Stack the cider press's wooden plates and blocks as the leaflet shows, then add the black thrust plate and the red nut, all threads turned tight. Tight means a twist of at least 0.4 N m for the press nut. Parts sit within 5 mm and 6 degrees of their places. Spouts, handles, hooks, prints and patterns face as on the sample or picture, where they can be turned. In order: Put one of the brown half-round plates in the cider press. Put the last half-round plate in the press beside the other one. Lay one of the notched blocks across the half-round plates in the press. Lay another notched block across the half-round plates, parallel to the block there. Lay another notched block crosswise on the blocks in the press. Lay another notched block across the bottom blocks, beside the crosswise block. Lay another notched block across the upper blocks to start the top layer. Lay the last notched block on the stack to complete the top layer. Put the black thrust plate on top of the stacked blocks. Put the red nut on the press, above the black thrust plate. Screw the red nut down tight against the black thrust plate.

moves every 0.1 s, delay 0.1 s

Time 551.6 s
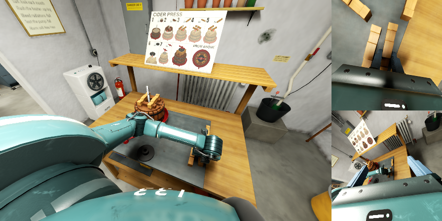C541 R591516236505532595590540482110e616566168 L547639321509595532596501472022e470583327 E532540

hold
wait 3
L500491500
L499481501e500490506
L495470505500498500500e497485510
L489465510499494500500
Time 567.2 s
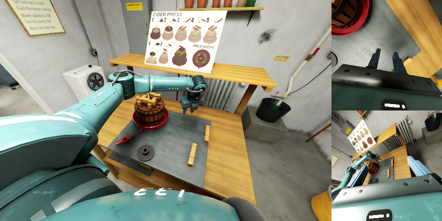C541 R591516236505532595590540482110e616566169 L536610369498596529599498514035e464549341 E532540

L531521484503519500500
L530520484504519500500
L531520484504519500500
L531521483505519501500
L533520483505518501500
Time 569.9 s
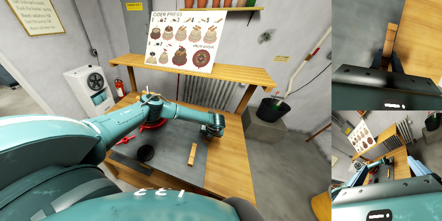C541 R591516236505532595590540482110e616566169 L564640354513592537594501465023e486564331 E532540

hold
hold
L500490500e500491503
L498481501
L489475505
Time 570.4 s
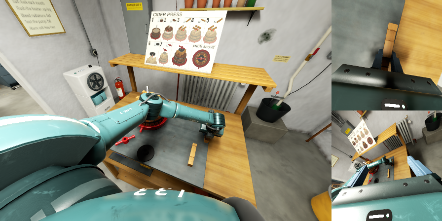C541 R591516236505532595590540482110e616566169 L564636354513592537594501465022e485562332 E532540

L476476509
L464474514
L456473517
L453471518
L453470518
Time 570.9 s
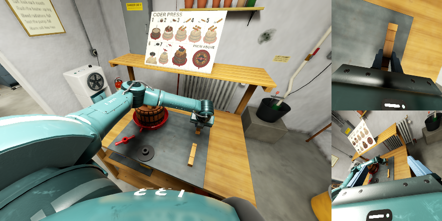C541 R591516236505532595590540482110e616566169 L545622362513592537594501465022e465553340 E532540

L453468518
L454468517500501500500
L456467516500502500500
L457465516500502500500e456480495
L457462517500502501500
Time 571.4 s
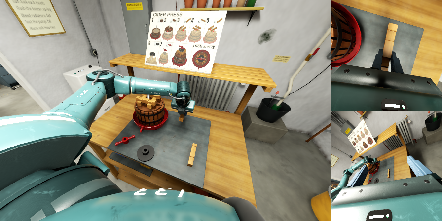C541 R591517236505532595590540482110e616567169 L522605371514592536593501463022e440544340 E532540

L458462516
L458464516
L456467517
L452476518
L450485519
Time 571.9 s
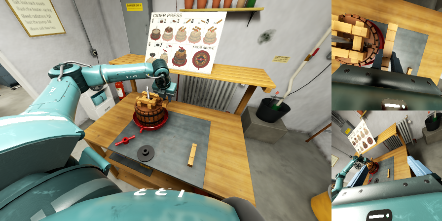C541 R591517236505532595590540482110e615567169 L498588380514592536592501462022e420539334 E532540

L454494518
L462499515
L476502509
L490502504
L498501501
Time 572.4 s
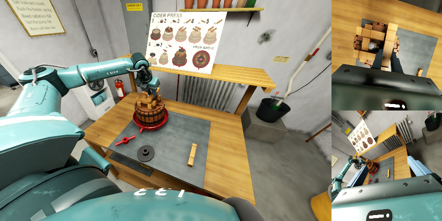C541 R591517236505532595590540482110e616567169 L482587386514592536592501462022e410539328 E532540

hold
hold
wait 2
L500504500
L500507499500500499500
L500509499
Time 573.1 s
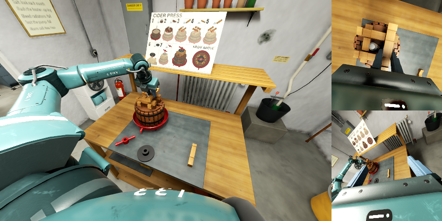C541 R591517236505532595590540482110e616567169 L482588386514592536592501462022e410540327 E532540

L500509500
L500508500
L500507500
L500504500
hold
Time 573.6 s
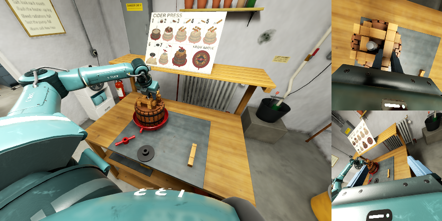C541 R591517236505532595590540482110e616567169 L482592386514592536592501462022e409541327 E532540

hold
L500501500500500500510
L500501500500500500507
hold
hold
hold
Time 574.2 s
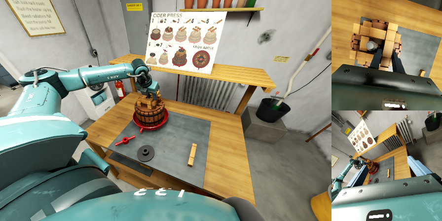C541 R591517236505532595590540482110e616567169 L482592386514592536592501462029e409541327 E532540

hold
L500492500
L500483500
L502479499
L504482496
L512489487
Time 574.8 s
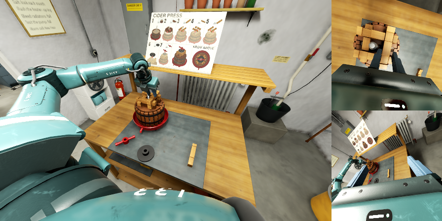C541 R591517236505532595590540482110e616567169 L483585385514592536592501462029e410539328 E532540

L521496478
L529505469
L533512464499500500500
L532521463498500501500e518502510
L531527464498500501506e519503512
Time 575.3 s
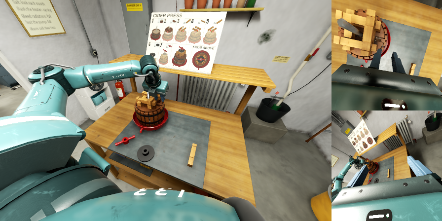C541 R591517236505532595590540482110e616567169 L497588370514593535592501462029e416540332 E532540

L529531465498500500500
L527533466498500500500
L526534467498500500500
L527534466498500501500
L527532465
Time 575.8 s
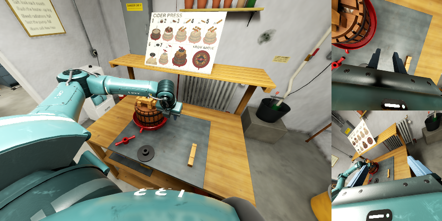C541 R591517236505532595590540482110e616567169 L511606351513594532592500462035e429546337 E532540

L527531465498500500500
L528530464498500500500e537517506
L529528464498500500500e539515505
L530527464
L529526465499500500500
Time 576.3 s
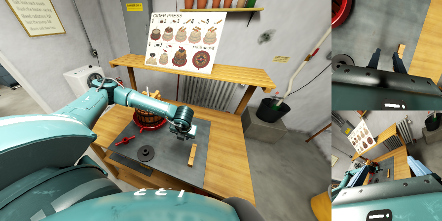C541 R591517236505532595590540482110e616567169 L526621332512595530593500462035e449555340 E532540

L526522469
L521517475
L513511484
L505505493
hold
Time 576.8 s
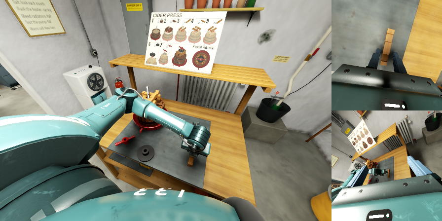C541 R591517236505532595590540482110e616567169 L535629321512595530593500462035e462562338 E532540

L500500500
hold
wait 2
L500508500
L501515500500500501500
L500521500
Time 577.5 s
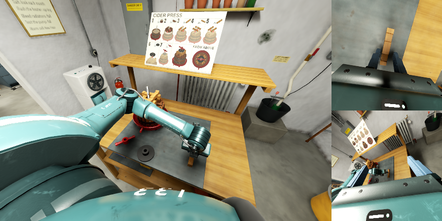C541 R591517236505532595590540482110e616567169 L535631321512595529593500462035e463564338 E532540

L500522500
L500520500
L500514500
L500507500
hold
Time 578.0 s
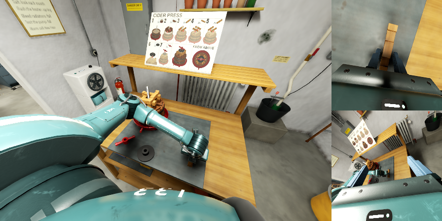C541 R591517236505532595590540482110e616567169 L535640321511595529593501462035e463568336 E532540

hold
L500500500500500500465
hold
hold
hold
hold
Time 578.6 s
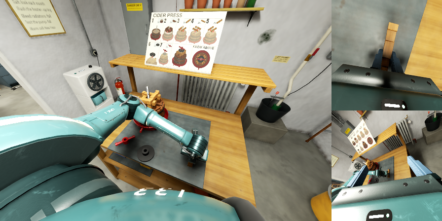C541 R591517236505532595590540482110e616567169 L535640321512595529593501462022e463568336 E532540

hold
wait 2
L500490500e501491503
L499480500
L492473502
L483470505
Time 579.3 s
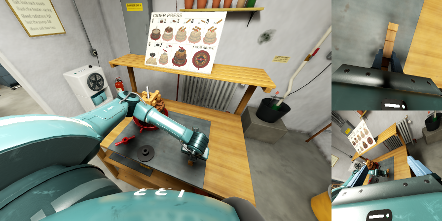C541 R591517236505532595590540482110e615567169 L534634321512595529592500462022e462564338 E532540

L471466509
L463463511
L459463513
L458464515
L457465516
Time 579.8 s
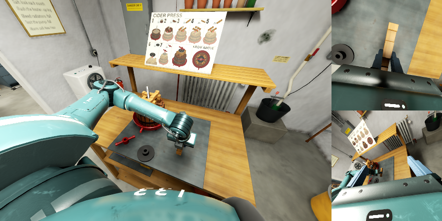C541 R591517236505532595590540482110e616567169 L513613328512595529592500462022e439552339 E532540

L457466516e448476487
L457466518e448476482
L457467520e449478477
L457469521
L457469522
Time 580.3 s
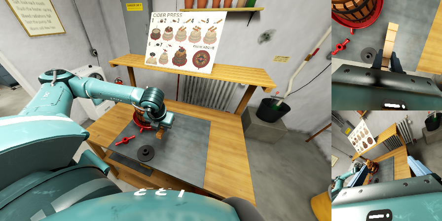C541 R591517236505532595590540482110e616567169 L493597337512595529592500462022e411541329 E532540

L458470525
L459472528
L459474531
L460476534
L463480539
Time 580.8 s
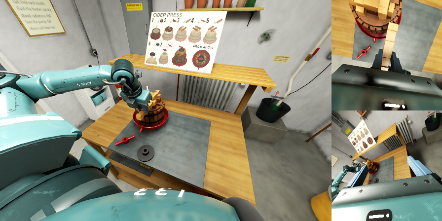C541 R591517236505532595590540482110e616567169 L471582353512595529593500462022e394539313 E532540

L468484544
L475491550
L484498553
L497507554
L507515552e525496525
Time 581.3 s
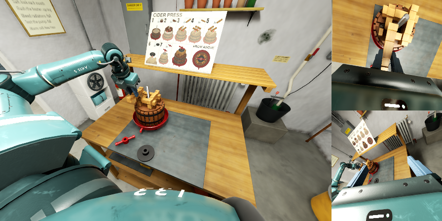C541 R591517236505532595590540482110e616567169 L461579378512595528593500462022e396539316 E532540

L513520543
L515518532
L512514518
L507507508
hold
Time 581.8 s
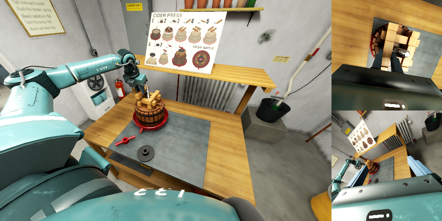C541 R591517236505532595590540482110e615567169 L466587393512595529593500462022e405539324 E532540

hold
hold
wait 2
L501504499
L501508499
L501509500
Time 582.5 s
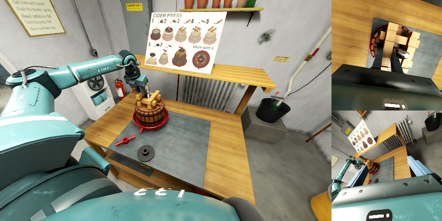C541 R591517236505532595590540482110e616567169 L466589393511595529593501462022e406540325 E532540

L500508500
L500507500
L500507500
hold
hold
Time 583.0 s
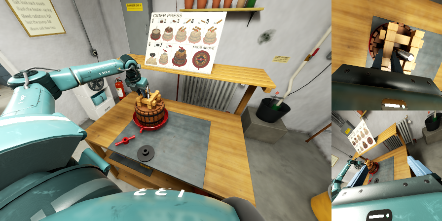C541 R591517236505532595590540482110e616567169 L466592393512595529593500462022e406540325 E532540

hold
L500501500500500500510
L500501500500500500507
hold
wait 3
L500492500
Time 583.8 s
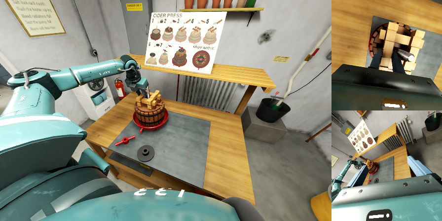C541 R591517236505532595590540482110e616567169 L466592393511595529593500462029e406540324 E532540

L500484500
L500479498
L500482494
L500487484
L499494472
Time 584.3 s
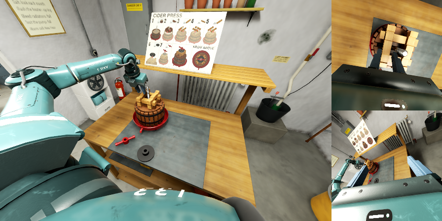C541 R591517236505532595590540482110e616567169 L467584391512595529593500462029e404539323 E532540

L499502460
L500510453500501500500
L502520452499504500500
L504528456498507501519
L505534460498510501500
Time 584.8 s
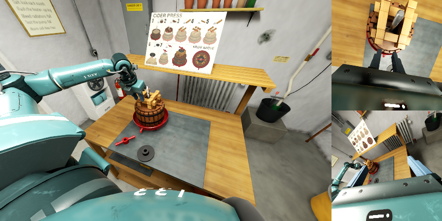C541 R591517237505532595590540482110e616567169 L467589369512595529591501459030e395540314 E532540

L507538463499511500500
L508540465499511500500
L508540465499510500500
L508539464499510500500
L507538463499510500500
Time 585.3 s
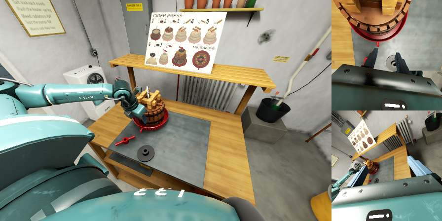C541 R591517236505532595590540482110e616567169 L470611348517596524581501441048e392542310 E532540

L507536463499511500500
L507534462500510500500
L506529466500507500500
L504522473500505500500
L502514484
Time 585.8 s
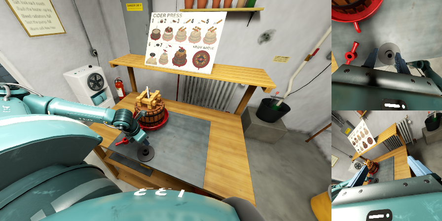C541 R591517236505532595590540482110e616567169 L473627330520596521571501429048e393545312 E532540

L501506493
hold
L500501500
hold
hold
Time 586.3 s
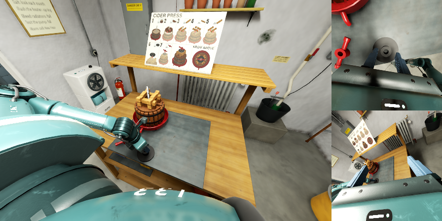C541 R591517236505532595590540482110e616567169 L474629328520596521570500429048e394546312 E532540

hold
L500507500
L501515500
L501521500
L500522500e509505510
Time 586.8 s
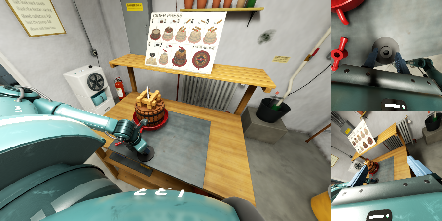C541 R591517236505532595590540482110e616567169 L474634328520596521571500429048e396548314 E532540

L500519500
L500513501500500500500
L499507500
L500502500
hold
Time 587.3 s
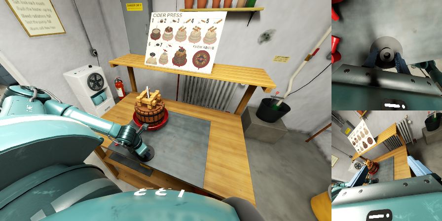C541 R591517236505532595590540482110e616567169 L474640328520596521571500429048e398549317 E532540

L500500500500500500460
L500500500500500500460
L500500500500500500460
L500500500500500500464
hold
hold
